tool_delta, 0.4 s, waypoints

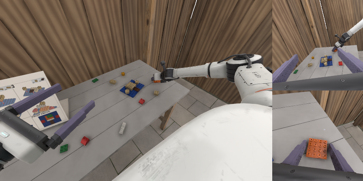R 177 540 667, -10 71 70, 99 0 14, 71. L -202 244 211, 39 14 91, 90 14 -41, 128. Base. Camera 559, 0 72 70, 100 0 0

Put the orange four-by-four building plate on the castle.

R507500492500500500481 L500500500 B500500500
